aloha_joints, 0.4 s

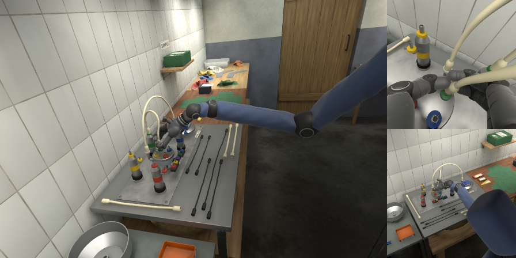R joints 24 25 16 75 -31 -45 101, 1002 -674 148, 80 -14 -59, -2 -98 21, 1, tips 0 -12 157, 15 3 156, -15 19 164. Torso joints 937. Base. Camera 882 290 701, -7 -88 -47, -98 14 -12
[0.424, 0.439, 0.285, 1.312, -0.542, -0.788, 1.763, 0.01, 0.000, -0.012, 0.157, 0.015, 0.003, 0.156, -0.015, 0.019, 0.164, 0.937, 0.000, 0.000, 0.000]

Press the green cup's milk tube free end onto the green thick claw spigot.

[0.426, 0.435, 0.284, 1.296, -0.537, -0.784, 1.760, 0.00, 0.000, -0.004, 0.153, 0.015, 0.001, 0.156, -0.015, 0.001, 0.155, 0.937, 0.000, 0.000, 0.000]
